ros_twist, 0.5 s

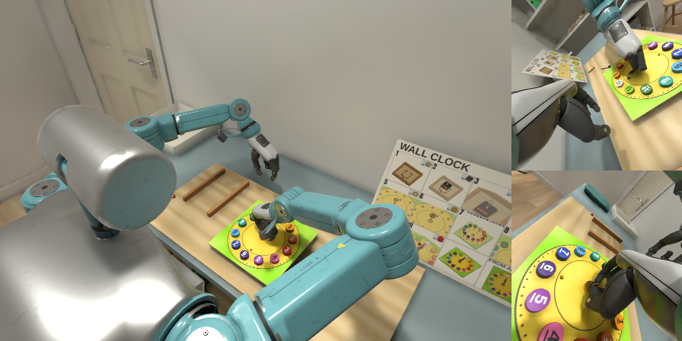R 480 -8 52, 0 0 -100, 31 95 0, 3, tips 18 34 106, 18 58 108, 6 45 63. L 626 101 125, 0 -1 -100, -8 100 -1, 19, tips 15 -23 124, 15 -71 125, 6 -43 74. Base. Camera -9 -421 801, 58 52 -62, 64 -77 -4

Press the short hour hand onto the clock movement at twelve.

right_twist: {linear: {x: -0.002, y: -0.003, z: -0.003}, angular: {x: 0.00, y: 0.00, z: 0.00}}
right_gripper: {position: 0.000}
right_thumb: {thumb_x: 0.000, thumb_y: 0.000, thumb_z: 0.000}
right_index: {index_x: 0.000, index_y: 0.000, index_z: 0.000}
right_middle: {middle_x: 0.000, middle_y: 0.000, middle_z: 0.000}
left_twist: {linear: {x: 0.000, y: 0.000, z: 0.000}, angular: {x: 0.00, y: 0.00, z: 0.00}}
left_gripper: {position: 0.019}
left_thumb: {thumb_x: 0.000, thumb_y: 0.000, thumb_z: 0.000}
left_index: {index_x: 0.000, index_y: 0.000, index_z: 0.000}
left_middle: {middle_x: 0.000, middle_y: 0.000, middle_z: 0.000}
cmd_vel: {linear: {x: 0.000, y: 0.000}, angular: {z: 0.000}}
